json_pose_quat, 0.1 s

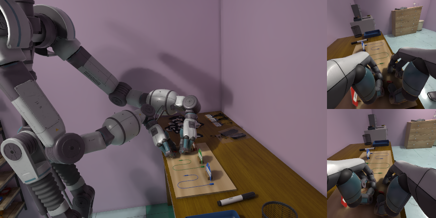R 578 57 8, 58 0 -81, -4 -100 -3, 22, tips 24 29 133, 25 88 134, 9 55 93. L 608 60 8, -37 -9 -92, -27 96 1, 0, tips 21 -50 132, 28 -65 137, 9 -56 79. Base. Camera 622 -949 535, -8 96 -28, 99 6 -8
{"right": {"position": [0.578, 0.057, 0.008], "rotation": [0.009, -0.952, 0.023, -0.305], "gripper": 0.022, "thumb": [0.024, 0.029, 0.133], "index": [0.025, 0.088, 0.134], "middle": [0.009, 0.055, 0.093]}, "left": {"position": [0.608, 0.060, 0.008], "rotation": [0.194, 0.133, -0.972, 0.021], "gripper": 0.000, "thumb": [0.021, -0.050, 0.132], "index": [0.028, -0.065, 0.137], "middle": [0.009, -0.056, 0.079]}, "base": [0.000, 0.000, 0.000]}

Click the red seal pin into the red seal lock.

{"right": {"position": [0.578, 0.056, 0.010], "rotation": [0.011, -0.952, 0.024, -0.304], "gripper": 0.023, "thumb": [0.024, 0.029, 0.134], "index": [0.024, 0.090, 0.136]}, "left": {"position": [0.608, 0.061, 0.006], "rotation": [0.196, 0.133, -0.971, 0.021], "thumb": [0.028, -0.071, 0.119], "index": [0.033, -0.043, 0.120], "middle": [0.009, -0.055, 0.079]}}
